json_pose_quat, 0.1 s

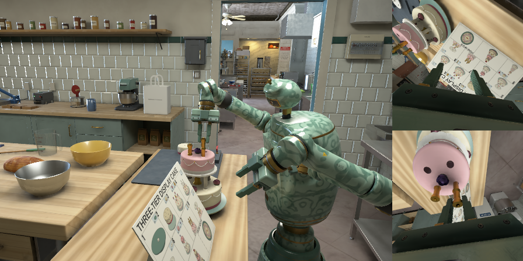R 467 134 317, 7 37 -92, -99 17 -1, 22. L 358 433 271, 59 -42 -69, 9 88 -46, 65. Base. Camera 488 1198 637, 1 -97 -26, -100 -1 1
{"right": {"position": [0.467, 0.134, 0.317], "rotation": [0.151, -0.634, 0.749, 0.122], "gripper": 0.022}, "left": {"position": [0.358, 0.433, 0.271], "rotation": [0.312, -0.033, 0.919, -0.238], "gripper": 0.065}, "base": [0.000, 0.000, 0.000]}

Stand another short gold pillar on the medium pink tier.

{"right": {"position": [0.467, 0.133, 0.311], "rotation": [0.151, -0.634, 0.749, 0.121], "gripper": 0.000}}
